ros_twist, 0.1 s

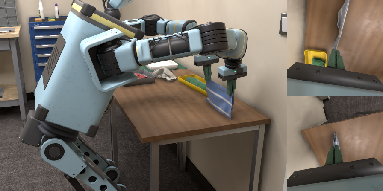R 593 -171 906, 9 12 -99, -100 0 -9, 2. L 596 38 908, 9 -13 -99, -100 1 -10, 2. Base. Camera -175 -1351 1381, 28 90 -34, 95 -31 -1

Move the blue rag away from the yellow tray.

right_twist: {linear: {x: -0.051, y: 0.014, z: -0.046}, angular: {x: -0.02, y: -0.11, z: 0.00}}
right_gripper: {position: 0.003}
left_twist: {linear: {x: -0.055, y: 0.004, z: -0.050}, angular: {x: -0.02, y: -0.22, z: -0.01}}
left_gripper: {position: 0.002}
cmd_vel: {linear: {x: 0.000, y: 0.000}, angular: {z: 0.00}}
